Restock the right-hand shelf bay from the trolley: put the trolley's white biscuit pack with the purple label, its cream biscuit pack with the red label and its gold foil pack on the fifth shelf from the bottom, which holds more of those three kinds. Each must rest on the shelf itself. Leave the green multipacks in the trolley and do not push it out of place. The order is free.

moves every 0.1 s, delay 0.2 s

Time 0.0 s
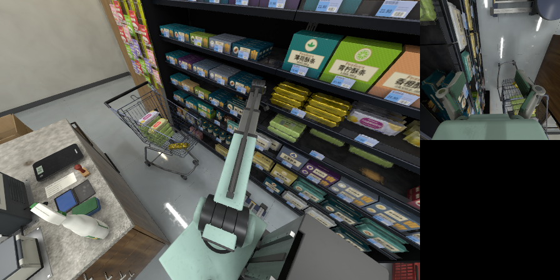C548 R569654444500600500433500426096e561601421

hold
R492501503
R480501507500499500500
R463503512501497500500
R448504516502494499500
R439504519503490499500
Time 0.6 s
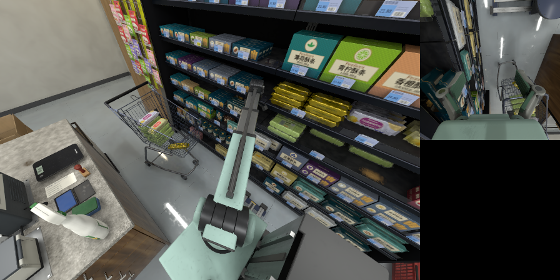C548 R564654446500600500434500425096e556601422

R434504520504487498500
R433505519504486498500
R432505516504485498500
R431505515504485498500
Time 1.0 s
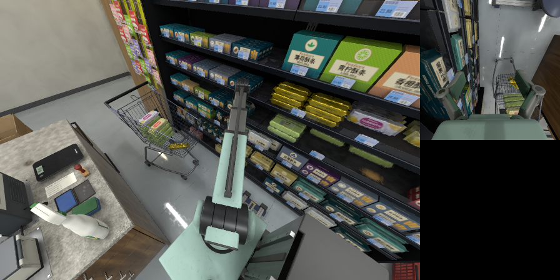C548 R542656452502600504444504417096e537603425

R431505514503485498500
R431505515503485498500
R432506516504484498500
R432506517504484498500
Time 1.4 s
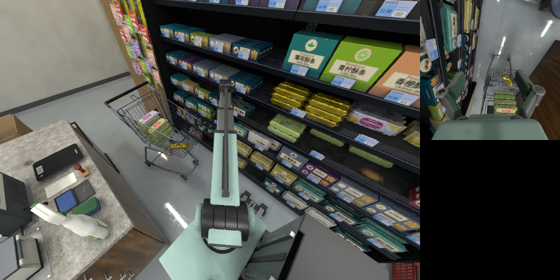C548 R519658457504600508460509409096e516604428

R432506517504483498500
R432506518504483498500
R432506519504483498500
R433507520505483498500
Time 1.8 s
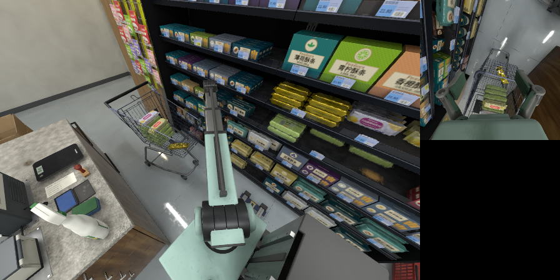C548 R496660463505599514478514403096e496606430

R433507521505483498500
R433507522505482498500
R433508523505482498500
R434508523505482498500
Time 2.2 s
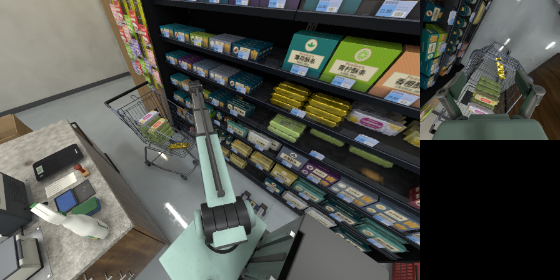C548 R474662470504598520499520402096e477609434

R434509523504482498500
R434509524505482498500
R434509524505483498500
R434510524505483498500
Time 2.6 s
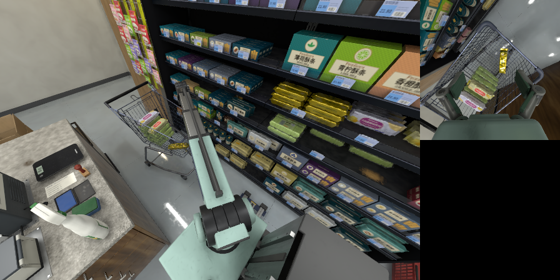C548 R451665477502597525520524405096e458612439

R434511523505483498500
R434512523505483498500
R434512522505483498500
R434512522505483498500
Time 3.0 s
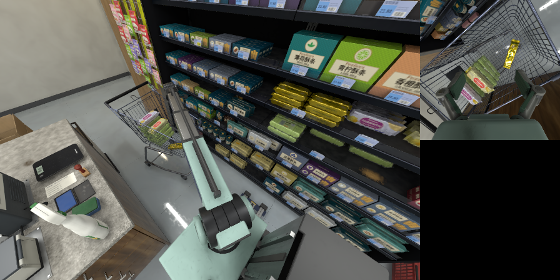C548 R429669485499595531539529412096e440616445

R434514521505483498500
R434515520505484498500
R434516519505484498500
R434517519505484498500
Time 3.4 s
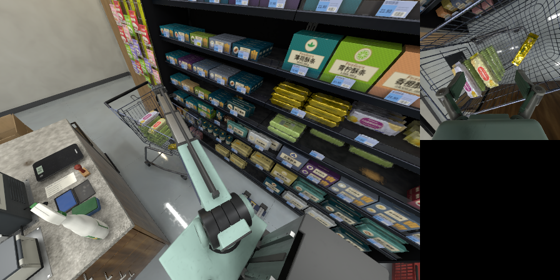C548 R407673493496593536556532423096e421621450

R434518519505484498500
R435521518505485498500
R436523517505485498500
R437526517505486498500
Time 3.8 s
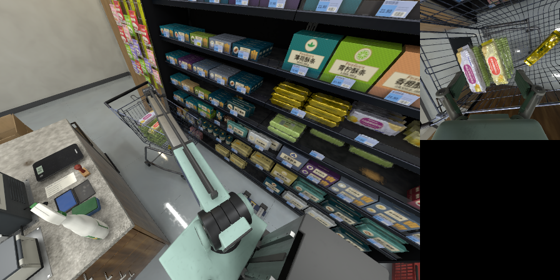C548 R382680500491591540571534438096e403627455

R440530518505487498500
R448533518504489499500
R462532517503492499500
R477525513502495500500
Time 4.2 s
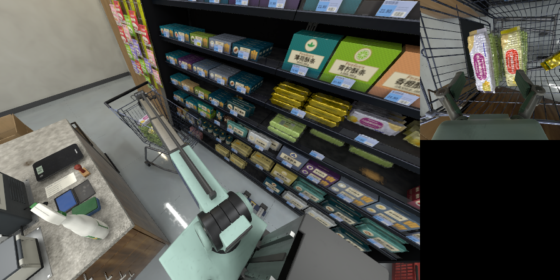C548 R365689505487589543579535450096e386637460

R489515507
hold
hold
hold
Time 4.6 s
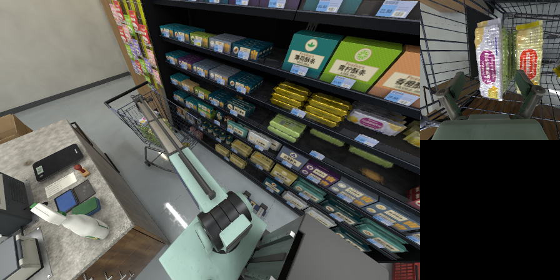C548 R359695508486589544581536454096e381643463

R499502500
R495510499
R490520498500499500500
R488529500500498500500
R488533503
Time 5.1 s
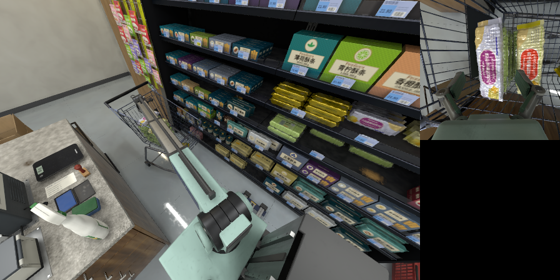C548 R358697508485589544581536454096e380645463

R490532507
R492530509
R494528511
R495526511500500500472
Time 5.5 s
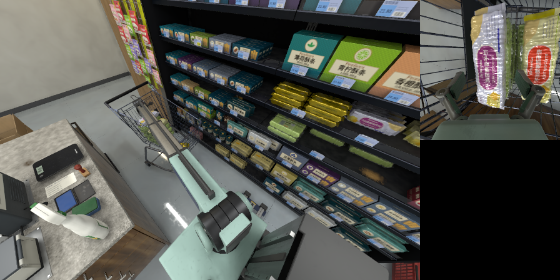C548 R354707509485589544582536456096e377655465

R496522509
R497519505
R498518503
R498514502
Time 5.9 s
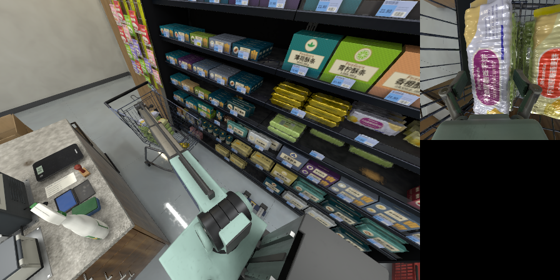C548 R352716512485589544582536456072e375662468

R499510501
hold
hold
R501501500500500500467
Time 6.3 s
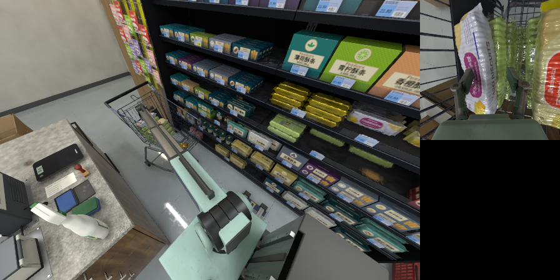C548 R351720513484589544582536456068e375666468

hold
hold
hold
hold
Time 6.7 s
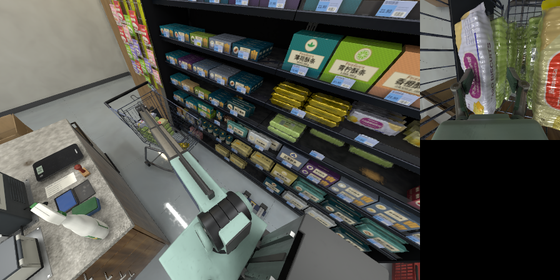C548 R351720513484588544582537456063e375666468

R500502500499500499497
hold
hold
R501501500
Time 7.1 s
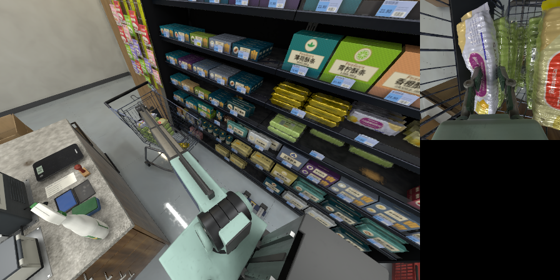C548 R351720513484589544582536456034e375666468

hold
hold
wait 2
R507501497
R513501494
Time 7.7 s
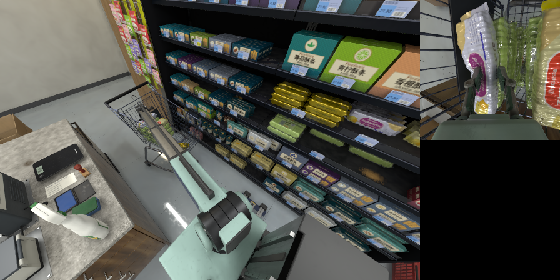C548 R351720513484589543582536456034e375665468

R519501491
R520501491500500500540
R515501493500500500540
R509499496500500499540
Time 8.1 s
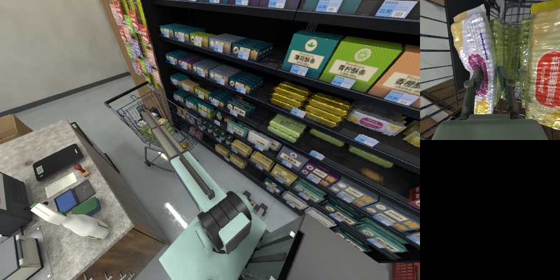C548 R356720511484589544582536456035e379665466

R504492499500500499540
R502484501500500500523
R502476502
R502473503
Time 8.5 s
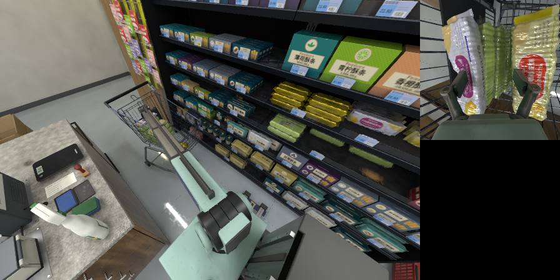C548 R358718510485589544582536456096e381663465

R501473504
R502477503
R501485502
R501492501
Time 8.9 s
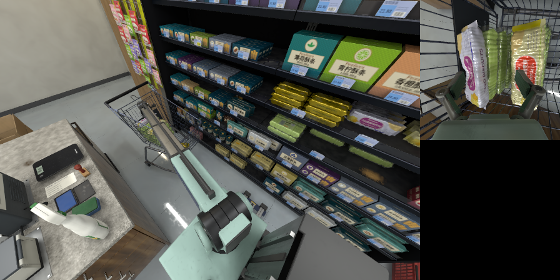C548 R359709511484589544582536456096e382656466

hold
hold
hold
hold
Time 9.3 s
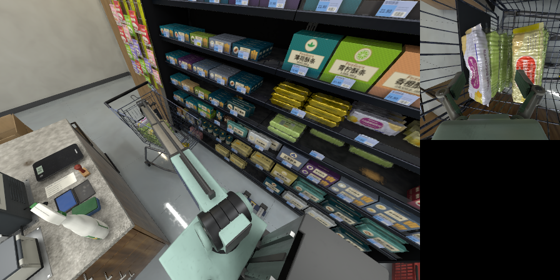C548 R359707511484589544582536456096e382654466

hold
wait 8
R500499500
Re499499500
hold
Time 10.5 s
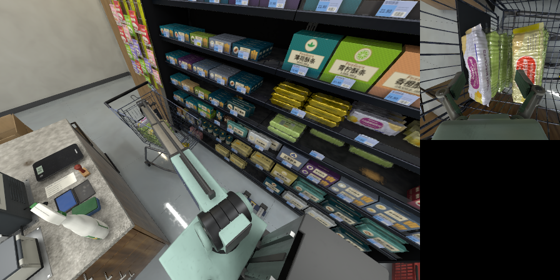C548 R359707511484589544582536456096e382654466

Re499501501
Re500500501
Re499501500
Re499500501
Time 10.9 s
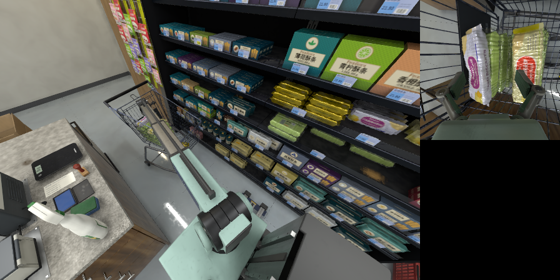C548 R359704511484589544582536456096e382651466

Re499501501
Re499501501
Re499501501
R500499500e499501501
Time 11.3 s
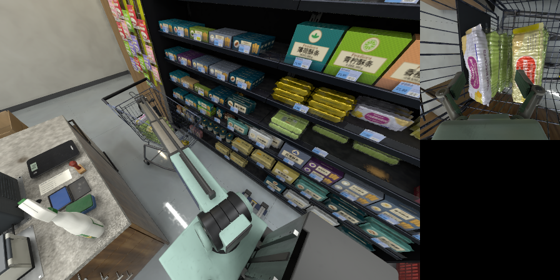C548 R359696511484589544582536456096e383644466

Re499502501
Re499502501
Re499503501
Re499502501
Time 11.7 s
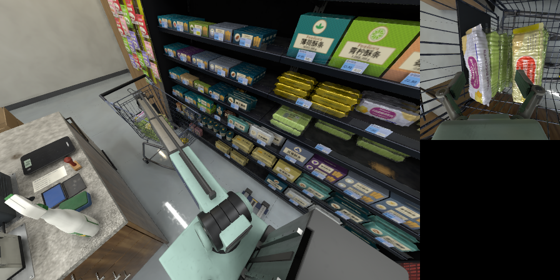C548 R359687511484589544582536456096e383636466

Re499502501
Re499503501
R500501500e499503501
Re499502501
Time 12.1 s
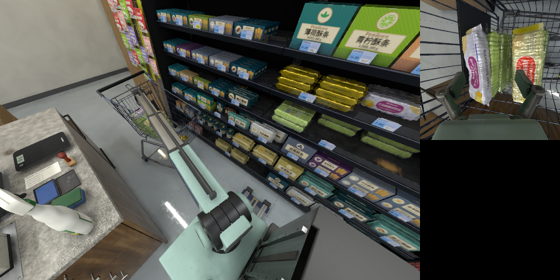C548 R359678511484589544582536456096e383627466

Re499502501
Re499503501
hold
R500501500
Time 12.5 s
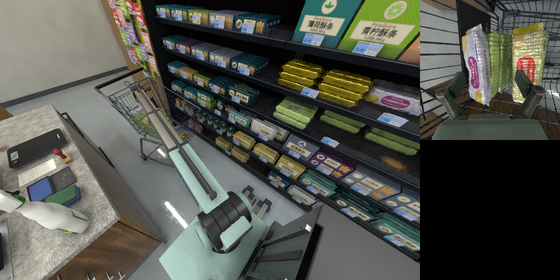C548 R359672511484589544582536456096e383622466

hold
R500501500
hold
hold
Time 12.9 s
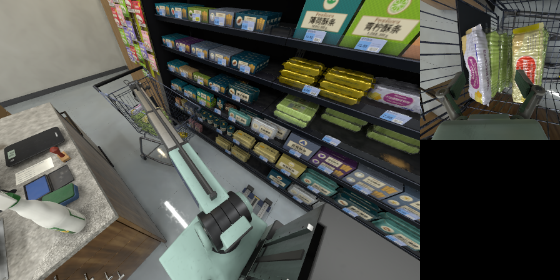C548 R359670511484589544582536456096e383620466

R493504500501499499500
R485508499503497499500
R476513498505495498500
R471515497506494498500
R472514497506495498500
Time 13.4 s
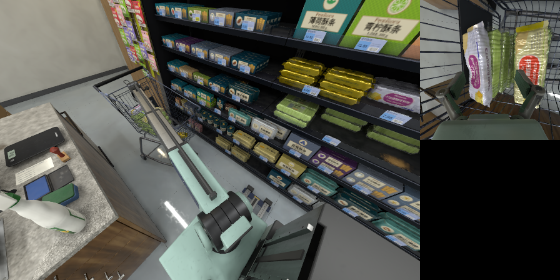C548 R355672511484588546584536459096e379623465

R476513497505495498500
R484508498
hold
hold
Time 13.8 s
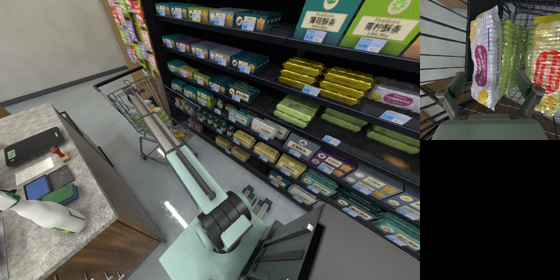C548 R347677510483585550587537466096e372628462

hold
R499508504
R498516509
R497522512
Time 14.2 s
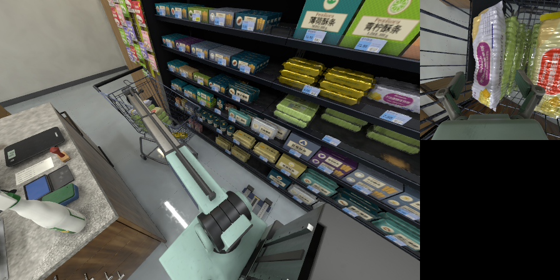C548 R346677510483585550587537467096e371628462

R497524514
R497524513
R497523513
R497516509
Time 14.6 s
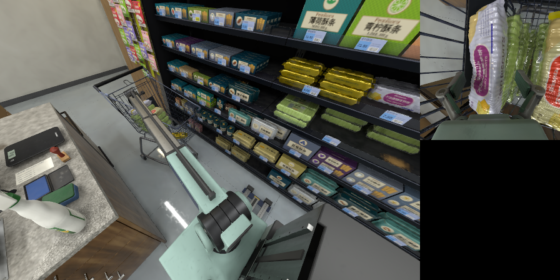C548 R345685514483585550587537467096e370635466

hold
hold
R500501500500500500482
hold
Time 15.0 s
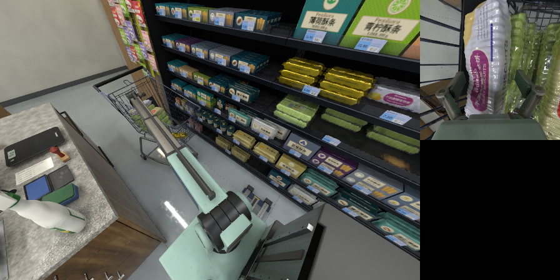C548 R345689517483585550587537467096e369639469

hold
hold
hold
hold
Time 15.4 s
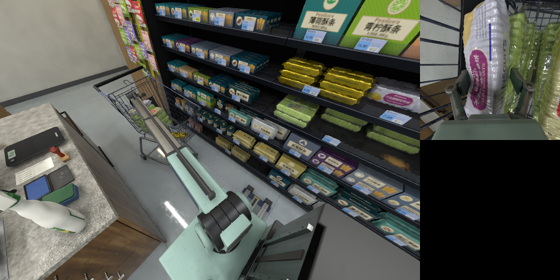C548 R345689517483585550587537467079e369639469

R500501500500500500481
R503500498
R506500497500500500476
R509500496
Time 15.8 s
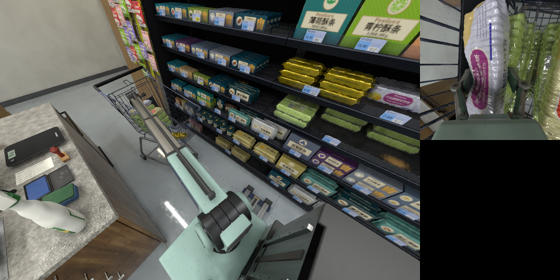C548 R345688516483585550587536466061e369639468

R510500495500500501490
R510500495500500501490
R509500496500500500490
R506500497
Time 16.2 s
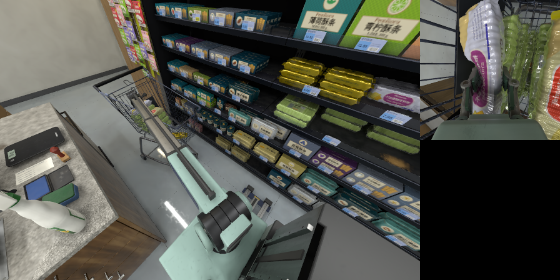C548 R348688515483585550587537466039e373639467

hold
hold
R501500500500500500490
R501500500500500500490
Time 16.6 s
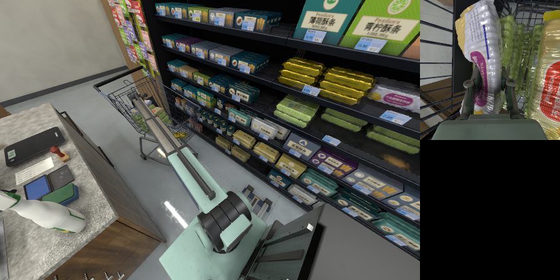C548 R349688514483585550587537467035e374638466

R501500500500500500506
hold
R500500500
hold
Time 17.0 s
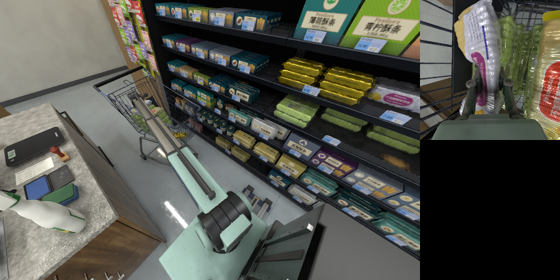C548 R349688514483585550587537467033e374638466

hold
hold
hold
hold
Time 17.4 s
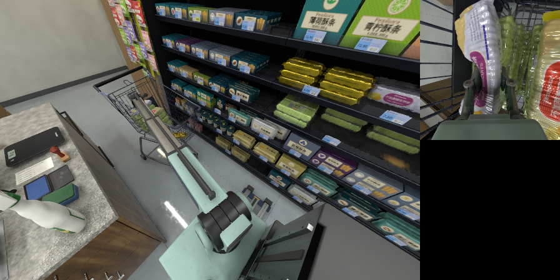C548 R349688514483585550587537467036e374638466

R501491500
R503481499
R505468498
R506459497
R506457497
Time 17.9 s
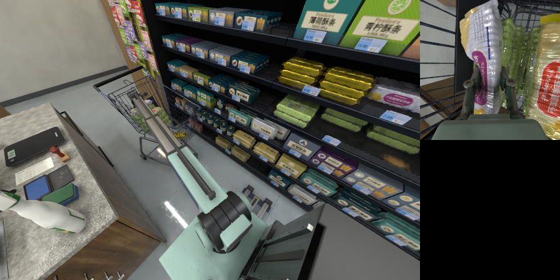C548 R350683514483585550587537467035e375634465

R505462497
R504475498
hold
hold
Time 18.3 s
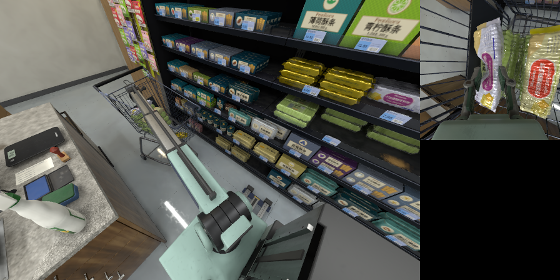C548 R352670513483585550587537467035e376622464

R500499500
hold
hold
hold
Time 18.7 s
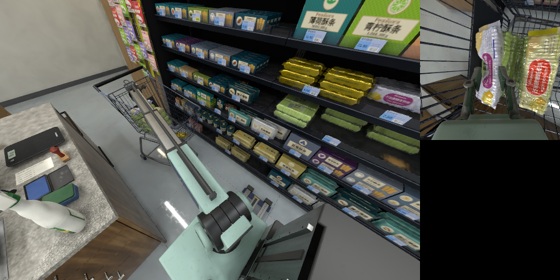C548 R352670513483585550587537467035e377622464

hold
hold
hold
hold
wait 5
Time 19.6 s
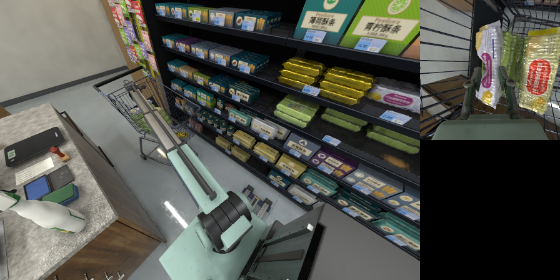C548 R352670513483585550587537467035e377622464

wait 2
R500501500500500500540
R498504496499500498540
R495508492498499495540
R493513489498499493540
R492517490498499493535
R494522497498499495500
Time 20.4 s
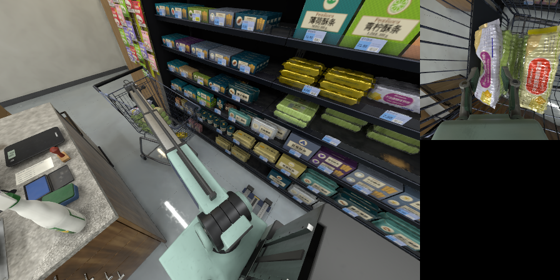C548 R351672511486586548588533467075e374623463

R495526505
R497529511
R497529513
R497528513
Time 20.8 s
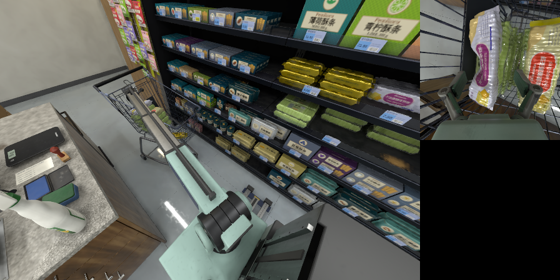C548 R349679511490588547590528467092e370629465

R497526512
R498518509
hold
hold
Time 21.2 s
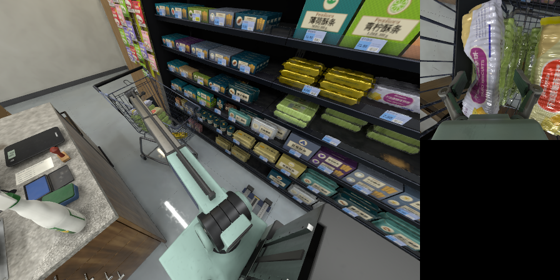C548 R348688515490588547590528467092e369637469

R500501500500500499484
hold
R500500499
hold
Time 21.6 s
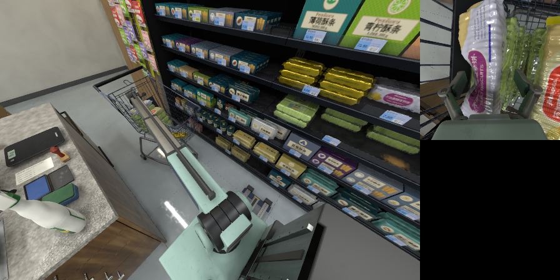C548 R348689516490588547590528467086e369638469

R501500499500500500482
R503499499
R507499497500500500476
R510498496
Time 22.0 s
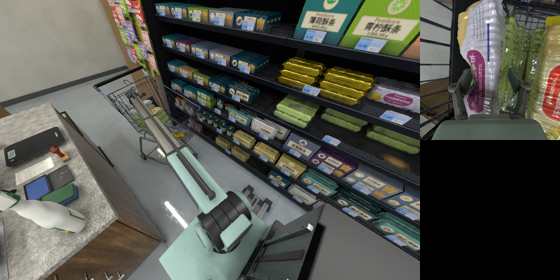C548 R348689515490588547590528467059e369638469

R511498495500500500482
R511497495
R510497496
hold
